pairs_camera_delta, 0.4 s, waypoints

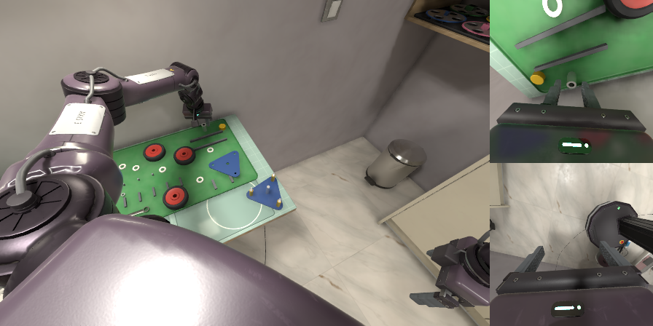R 407 252 433, 0 58 81, -70 58 -42, 110. L -192 -181 881, 0 32 95, -100 0 0, 40. Base. Head 30 54. Camera 1471, 0 -59 -81

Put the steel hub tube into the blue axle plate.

R: position x=+0 y=+0 z=+1 | L: position x=+1 y=+7 z=+32 rotation rx=+0.1 ry=+0.0 rz=+0.0 | head pan=-0.1 tilt=-0.1
